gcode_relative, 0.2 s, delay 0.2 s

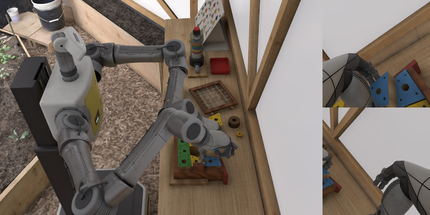R 612 -384 342, 0 0 -100, 94 34 0, 66, tips 12 10 134, 25 92 135, 7 92 135, -11 43 71. L 620 -146 125, 1 0 -100, -99 -10 -1, 52, tips 12 -12 134, 26 -81 135, 7 -79 135, -12 -47 60. Base. Camera 517 -1117 1268, -7 73 -69, 100 3 -7

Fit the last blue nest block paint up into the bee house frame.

T1 G91 G1 X0.0 Y0.0 Z0.0 A0.0 B0.0 C0.0 S65.8
T2 G91 G1 X0.3 Y0.1 Z-13.0 A0.0 B0.0 C0.0 S37.4
